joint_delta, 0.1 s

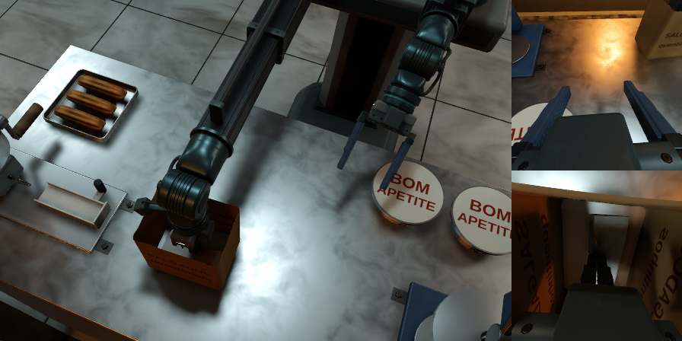R joints 0 206 219 -1 -90 -94, 877 -179 926, 0 -2 -100, 100 7 0, 2. L joints -8 3 3 -1 -35 9, 648 84 1029, 81 -11 -57, -6 -99 11, 80. Torso joints 675. Camera 1127 27 1775, -47 -16 -87, -37 93 3

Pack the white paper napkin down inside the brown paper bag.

R501500500500500499503 T499
